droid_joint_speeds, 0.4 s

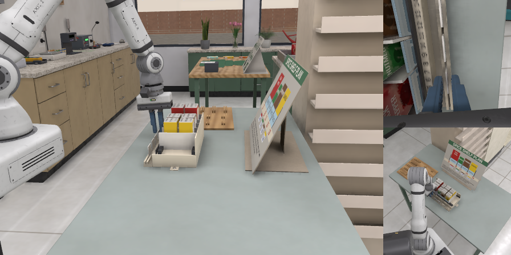R joints 43 34 121 -7 22 134, 391 -318 49, 1 -7 -100, -16 99 -7, 12. Torso joints 550. Base. Camera -710 -741 418, 92 26 -30, 26 -97 -2

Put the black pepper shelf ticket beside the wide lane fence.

[-0.03, -0.28, 0.04, 0.05, 0.24, -0.02, 0.53, 0.000, 0.000, 0.000, 0.000]
